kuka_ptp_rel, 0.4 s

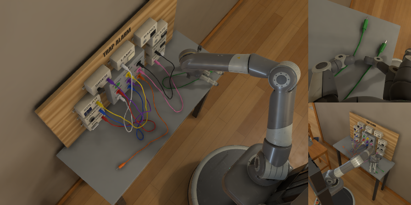R joints 49 43 61 100 139 -87 41, 624 -168 16, 5 -41 -91, -94 -32 9, 22, tips 0 -24 158, 30 125 157, 0 22 160, -30 124 157. Torso joints 503. Base. Camera 234 574 1490, 26 -28 -92, -70 -71 3

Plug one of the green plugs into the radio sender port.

PTP_REL {A1 0.10, A2 -0.38, A3 0.15, A4 -0.20, A5 0.53, A6 -0.25, A7 -0.32}
GRIP(22.3)
